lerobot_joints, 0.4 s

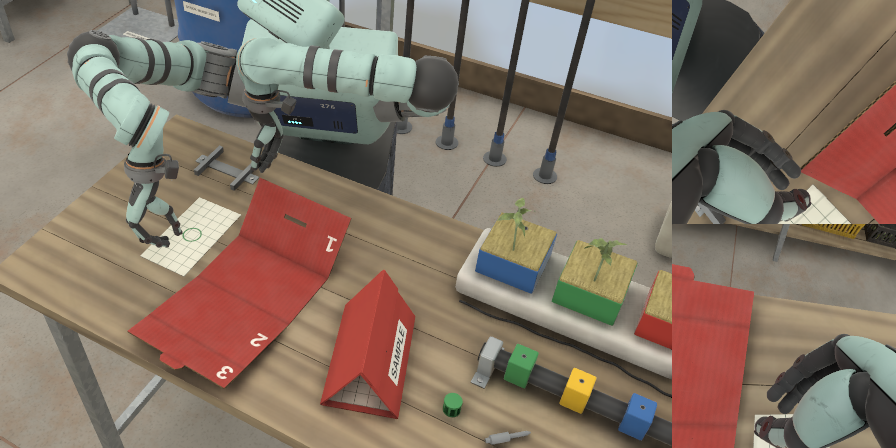R joints 144 62 -100 80 -101 103 -107, 644 -151 115, -10 51 -85, 52 -70 -48, 14, tips 13 26 104, 18 52 105, 4 52 105. L joints 148 41 -79 101 -90 105 39, 450 -48 120, 62 -26 -74, 71 -23 67, 10, tips 13 -29 104, 18 -52 105, 3 -52 104. Torso joints 66. Base. Camera 1457 278 1027, -69 -12 -71, -17 98 0
{"right_j1.pos": 143.7, "right_j2.pos": 62.1, "right_j3.pos": -100.3, "right_j4.pos": 79.7, "right_j5.pos": -101.1, "right_j6.pos": 103.0, "right_j7.pos": -107.3, "right_grip.pos": 17, "right_thumb_x.pos": 12.9, "right_thumb_y.pos": 26.1, "right_thumb_z.pos": 104.3, "right_index_x.pos": 17.9, "right_index_y.pos": 52.4, "right_index_z.pos": 105.0, "right_middle_x.pos": 3.7, "right_middle_y.pos": 52.4, "right_middle_z.pos": 105.3, "left_j1.pos": 147.8, "left_j2.pos": 41.3, "left_j3.pos": -78.9, "left_j4.pos": 101.0, "left_j5.pos": -89.8, "left_j6.pos": 105.1, "left_j7.pos": 39.3, "left_grip.pos": 13, "left_thumb_x.pos": 12.9, "left_thumb_y.pos": -29.2, "left_thumb_z.pos": 103.6, "left_index_x.pos": 17.6, "left_index_y.pos": -51.9, "left_index_z.pos": 104.6, "left_middle_x.pos": 3.3, "left_middle_y.pos": -52.3, "left_middle_z.pos": 104.4, "t1.pos": 66.3, "forward.pos": 0.0, "left.pos": 0.0, "turn_left.pos": 0.0}

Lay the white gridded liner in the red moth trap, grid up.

{"right_j1.pos": 141.4, "right_j2.pos": 63.1, "right_j3.pos": -102.4, "right_j4.pos": 79.7, "right_j5.pos": -100.1, "right_j6.pos": 101.9, "right_j7.pos": -133.8, "right_grip.pos": 17, "right_thumb_x.pos": 12.7, "right_thumb_y.pos": 25.9, "right_thumb_z.pos": 105.0, "right_index_x.pos": 17.9, "right_index_y.pos": 52.6, "right_index_z.pos": 105.0, "right_middle_x.pos": 3.7, "right_middle_y.pos": 52.3, "right_middle_z.pos": 105.4, "left_j1.pos": 146.6, "left_j2.pos": 29.8, "left_j3.pos": -79.9, "left_j4.pos": 88.6, "left_j5.pos": -87.9, "left_j6.pos": 105.7, "left_j7.pos": 37.9, "left_grip.pos": 18, "left_thumb_x.pos": 12.7, "left_thumb_y.pos": -26.6, "left_thumb_z.pos": 104.5, "left_index_x.pos": 17.5, "left_index_y.pos": -52.9, "left_index_z.pos": 105.2, "left_middle_x.pos": 3.3, "left_middle_y.pos": -53.2, "left_middle_z.pos": 104.6, "t1.pos": 66.3, "forward.pos": 0.0, "left.pos": 0.1, "turn_left.pos": 0.0}
